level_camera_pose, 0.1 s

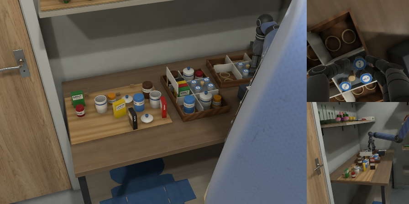R 519 951 1447, 0 100 -1, -27 -1 -96, 41, tips 0 -34 176, 15 29 178, -15 30 178. Base. Camera 1021, -1 63 78, 100 2 0
R630738612500600499473499404041t500500500i500500500m500500500 B500500500

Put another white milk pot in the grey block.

R630738612500600499473499404036t500505500i500497500m500497500
